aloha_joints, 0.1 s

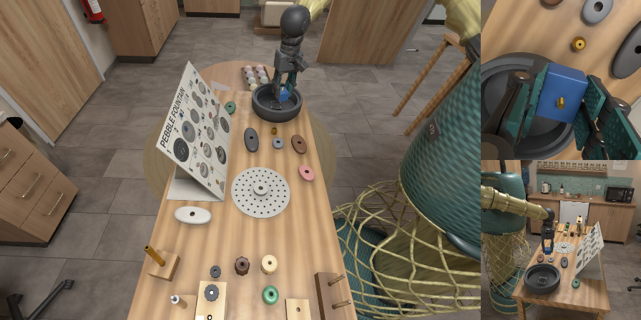R joints 125 53 46 126 99 66 -61, 586 -241 980, 0 1 -100, 82 57 0, 37. Torso joints 680. Base. Camera 504 504 1458, 20 -60 -78, -95 -33 1
[2.178, 0.928, 0.804, 2.206, 1.721, 1.160, -1.073, 0.33, 0.680, 0.000, 0.000, 0.000]

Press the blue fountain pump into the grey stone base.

[2.175, 0.997, 0.744, 2.180, 1.674, 1.159, -1.041, 0.00, 0.680, 0.000, 0.000, 0.000]
